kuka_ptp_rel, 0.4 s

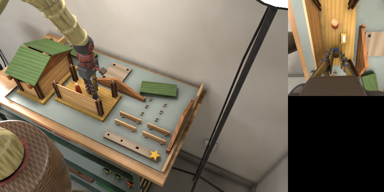R joints -16 19 42 95 0 24 -90, 510 142 110, 0 0 -100, 96 28 0, 19. Torso joints 378. Base. Camera 95 -572 1025, 47 43 -77, 68 -73 0

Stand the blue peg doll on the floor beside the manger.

PTP_REL {A1 -0.03, A2 0.48, A3 0.16, A4 -0.31, A5 0.00, A6 -0.30, A7 0.03}
GRIP(0.0)
